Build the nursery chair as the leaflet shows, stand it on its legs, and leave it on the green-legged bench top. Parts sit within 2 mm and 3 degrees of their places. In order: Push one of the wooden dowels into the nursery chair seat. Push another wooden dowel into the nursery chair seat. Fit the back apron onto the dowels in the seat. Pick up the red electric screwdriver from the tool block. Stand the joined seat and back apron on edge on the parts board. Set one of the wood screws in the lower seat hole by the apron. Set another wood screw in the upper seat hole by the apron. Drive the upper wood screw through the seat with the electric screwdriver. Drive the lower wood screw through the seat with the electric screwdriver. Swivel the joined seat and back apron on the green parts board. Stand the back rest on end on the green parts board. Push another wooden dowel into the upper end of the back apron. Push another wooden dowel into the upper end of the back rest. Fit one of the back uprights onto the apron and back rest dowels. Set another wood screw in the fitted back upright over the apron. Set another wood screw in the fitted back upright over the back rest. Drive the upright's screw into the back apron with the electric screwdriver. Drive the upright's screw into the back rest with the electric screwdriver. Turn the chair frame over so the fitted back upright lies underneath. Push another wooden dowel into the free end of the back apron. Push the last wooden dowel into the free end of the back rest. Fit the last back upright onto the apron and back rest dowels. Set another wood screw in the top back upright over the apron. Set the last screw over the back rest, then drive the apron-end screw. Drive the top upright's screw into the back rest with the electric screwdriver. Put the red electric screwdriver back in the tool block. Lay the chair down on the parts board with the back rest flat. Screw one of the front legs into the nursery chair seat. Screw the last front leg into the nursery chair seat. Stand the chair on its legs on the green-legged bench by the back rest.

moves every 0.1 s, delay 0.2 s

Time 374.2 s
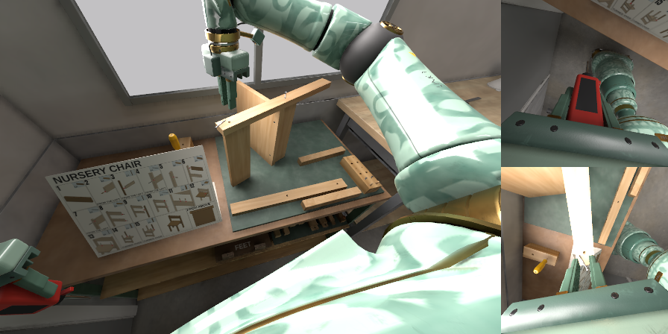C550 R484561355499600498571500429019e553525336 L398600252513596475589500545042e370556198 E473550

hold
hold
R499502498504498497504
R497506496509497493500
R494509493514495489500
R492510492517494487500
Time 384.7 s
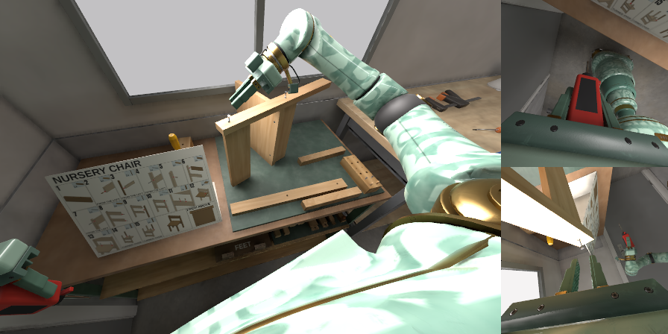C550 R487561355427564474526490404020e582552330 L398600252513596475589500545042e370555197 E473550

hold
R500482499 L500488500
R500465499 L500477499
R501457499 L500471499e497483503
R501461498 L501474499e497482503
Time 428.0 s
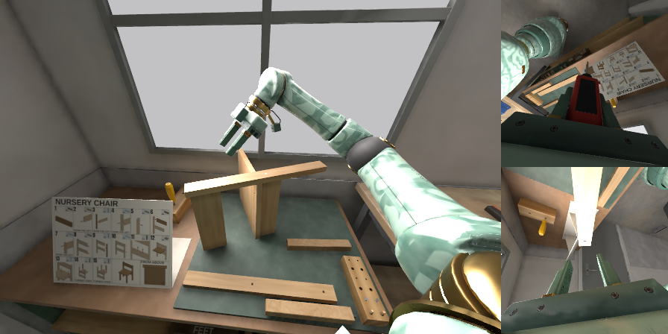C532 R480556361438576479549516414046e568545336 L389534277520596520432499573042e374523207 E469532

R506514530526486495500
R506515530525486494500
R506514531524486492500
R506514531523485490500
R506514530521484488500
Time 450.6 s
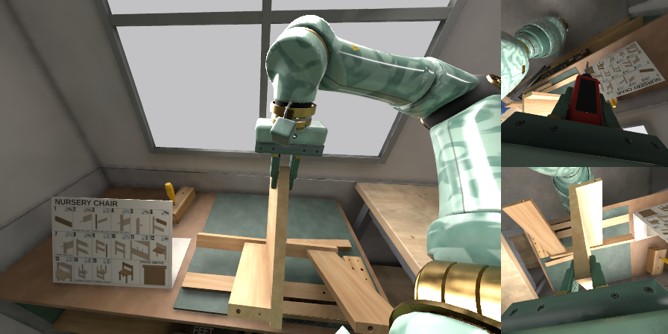C532 R515555318499600499400499508020e587515322 L389534277520596520432499573042e374523207 E469532

hold
hold
hold
hold
hold
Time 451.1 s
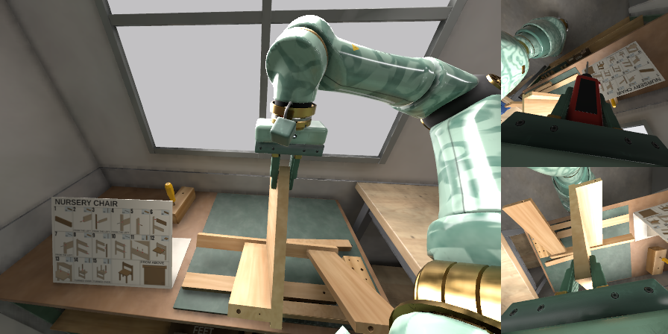C532 R515555318499600499400499508020e587515322 L389534277520596520432499573042e374523207 E469532

hold
hold
hold
hold
hold
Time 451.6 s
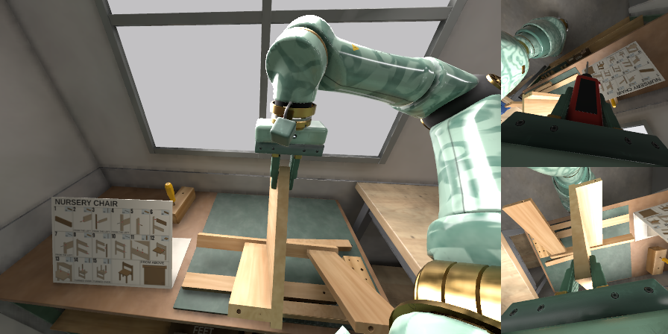C532 R515555318499600499400499508020e587515322 L389534277520596520432499573042e374523207 E469532

hold
hold
hold
hold
R501505492
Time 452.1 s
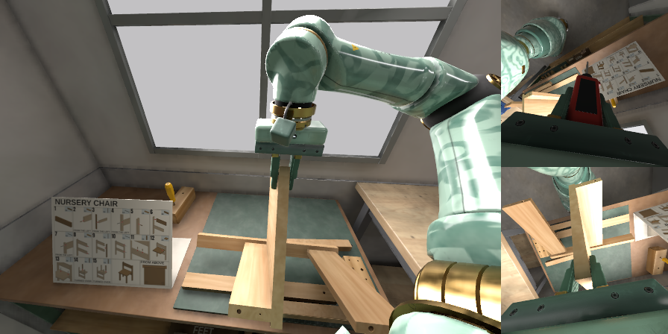C532 R515555318499600499400499508020e587515322 L389534277520596520432499573042e374523207 E469532

R500516485
R500524482
R501522486
R503514505
R504503527
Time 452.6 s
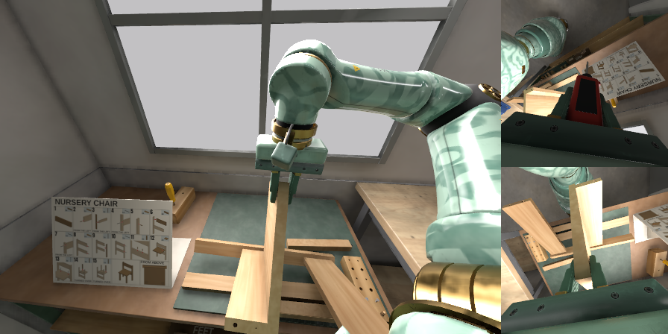C532 R515563313496600499400496509020e588519324 L389534277520596520432499573042e374523207 E469532

R504494541
R504490546
R504489546
R504491545502502501500
R504494546503501501500
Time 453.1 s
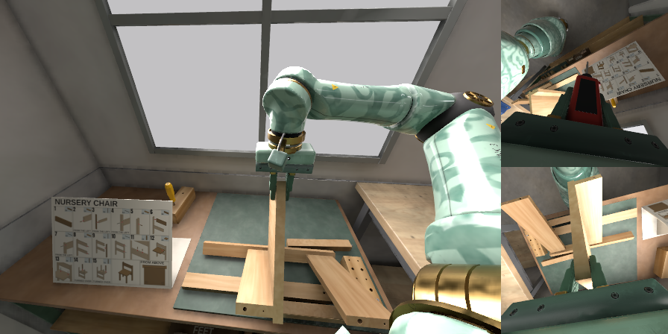C532 R516568327501600499400501507020e588521324 L389534277520596520432499573042e374523207 E469532

R504497547505501501500
R504500548507500500500
R504502547508500500500
R504505546508499501500e494503504
R505510546508500501500e493505505
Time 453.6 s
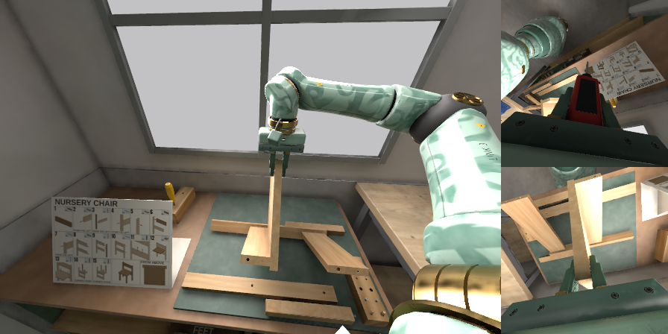C532 R519570351501600501400501509020e586522326 L389534277520596520432499573042e374523207 E469532

R505517548509500500500e493507505
R506525550510500500500e494512506
R507536552511500500500e495517507
R501496506499500500500 L501500507
hold
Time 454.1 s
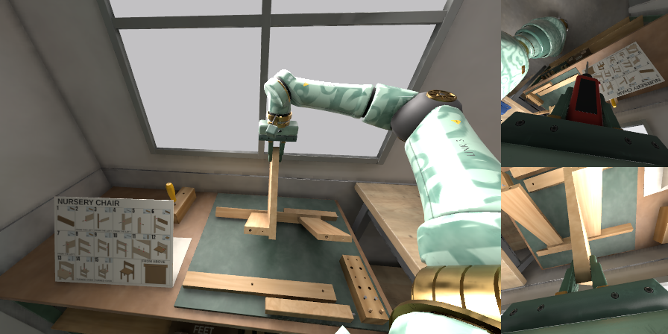C531 R520571375502599512400501509020e580522331 L388535277520596521431499573042e374524209 E469532

hold
L500497496
hold
hold
hold
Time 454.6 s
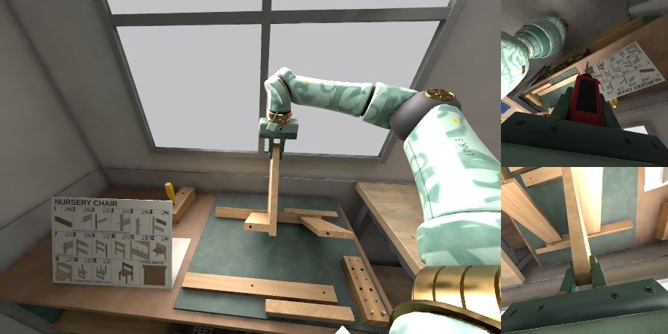C532 R520570375502599511400501509020e580521329 L389534277520596520432499573042e374523207 E469532

hold
hold
R499493490
R498489481
R498486474
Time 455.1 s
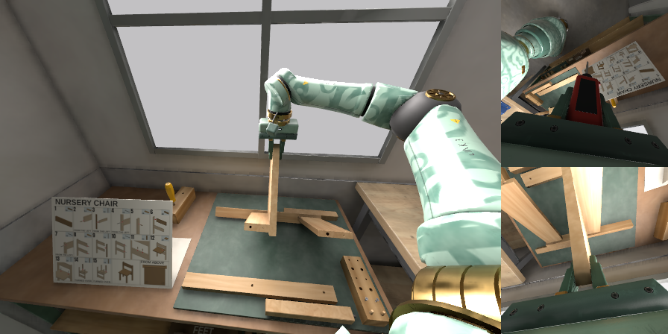C532 R520570375502599511400501509020e580521329 L389535277520596520432499573042e374523207 E469532

R498484471497499500500
R498486468497500499500
R497490466497500499500
R497492466497500500500
R497492465496499500500
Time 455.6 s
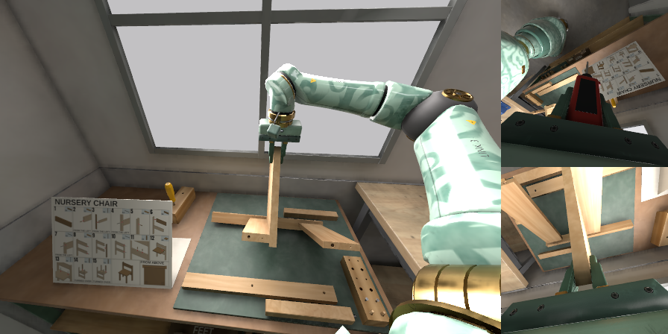C532 R519568363501599510400500509020e584521326 L389534277520596520432499573042e374523207 E469532

R498492464495499499500
R498492464495499498500
R498492465495499498500
R497493465496499499500
R497493465496499499500
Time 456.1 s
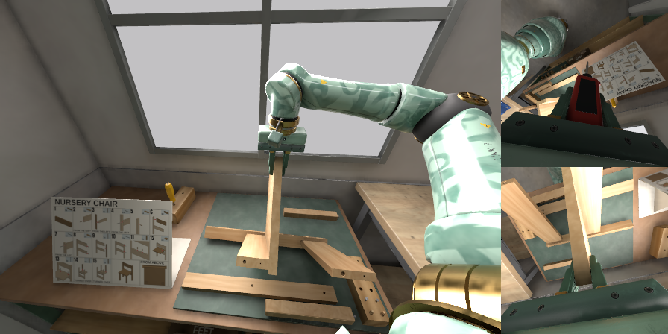C532 R517567346499600505400499509020e588522325 L389534277520596520432499573042e374523207 E469532

R498493465495499499500
R499492467495499498500
R499493472495500498500
R499493481
R500494489
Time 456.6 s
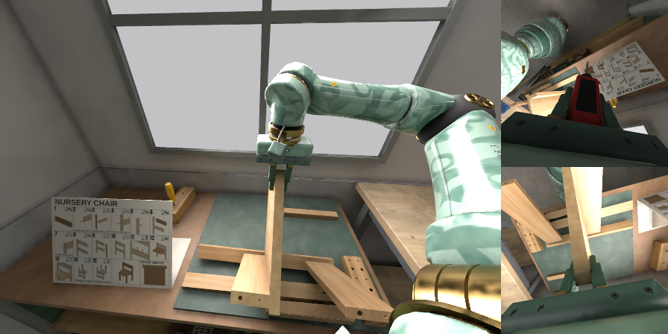C532 R516567329498600500400498508020e589522324 L389535277520596520432499573042e374523207 E469532

R500493495498499499500
hold
hold
hold
hold
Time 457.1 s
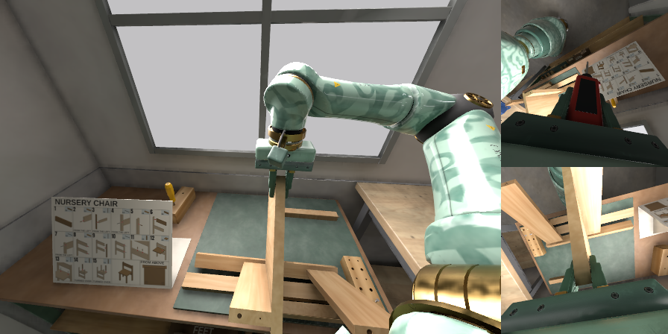C532 R516567325499600499400499508020e588522324 L389535277520596520432499573042e374523207 E469532

hold
hold
hold
hold
hold
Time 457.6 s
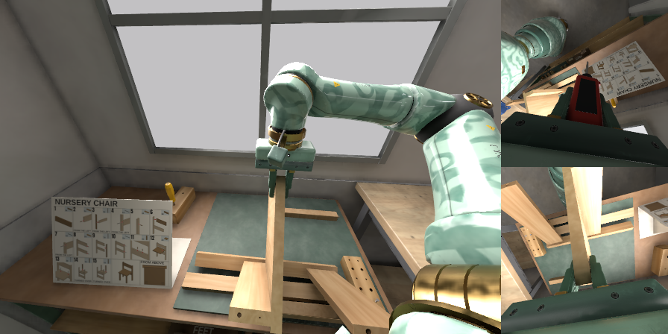C532 R516567325499600498400499508020e588522324 L389535277520596520432499573042e374523207 E469532

hold
hold
hold
hold
hold
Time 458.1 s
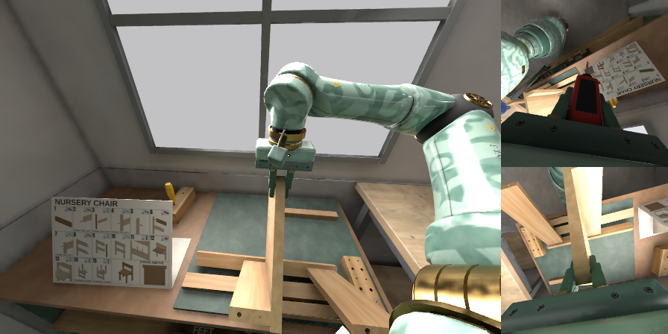C532 R516567325499600498400499508020e588522324 L389535277520596520432499573042e374523207 E469532

hold
R501493502
R501493505
R501494506
R501496503
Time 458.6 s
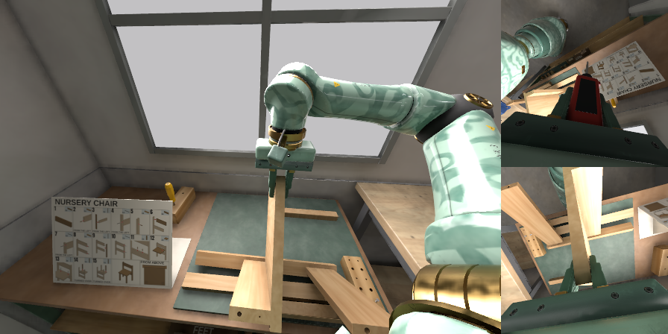C532 R516567325499600498400499508020e588522325 L389535277520596520432499573042e374523207 E469532

R501497500
R501498498
R501499498
R500500498
hold
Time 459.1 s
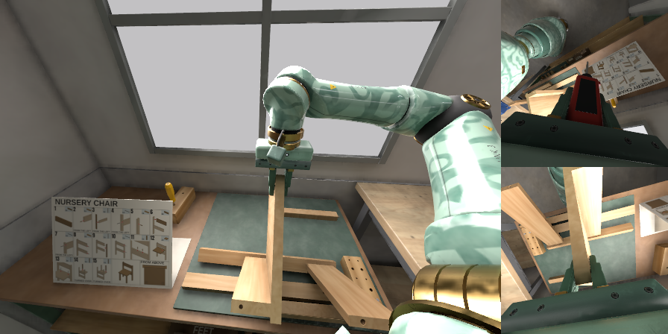C532 R516569328500600498400500508020e588522325 L389535277520596520432499573042e374523207 E469532

hold
hold
R502499513499500501500
R503499526500500501500
R504501535
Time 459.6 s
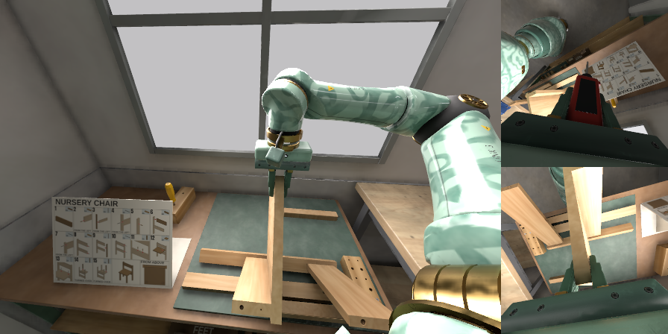C532 R516569328501600498400501508020e588523325 L388535277520596520432499573042e374523207 E469532

R504502537505500501500
R504503537507501501500
R504504536508501501500
R504506537508501501500
R504507536508500500500
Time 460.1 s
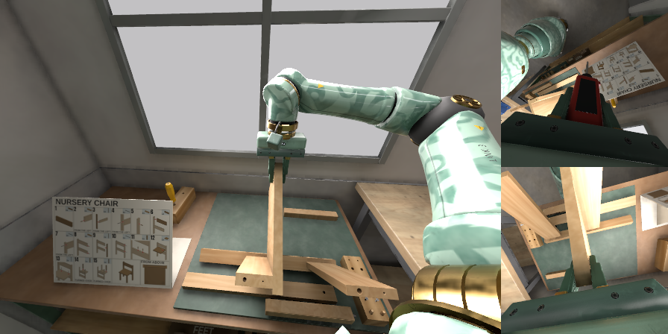C532 R517570344501600496400501507020e587523326 L388535277520596520432499573042e374524207 E469532

R504508534508501500500
R504508529508501501500
R503505520
R502503510505501501500
R501501504
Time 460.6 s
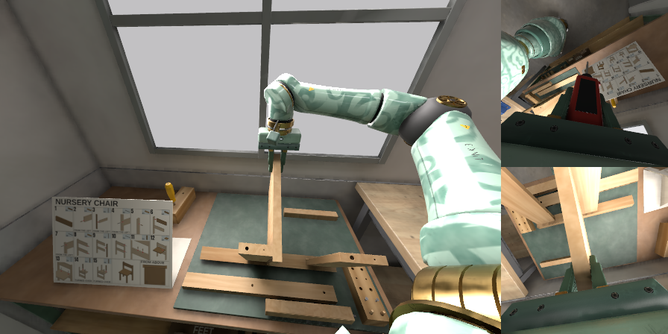C532 R519573361501600503400501508020e584524328 L389535277520596520432499573042e374523207 E469532

hold
hold
hold
R502505512504500501500
R503510525506500501500
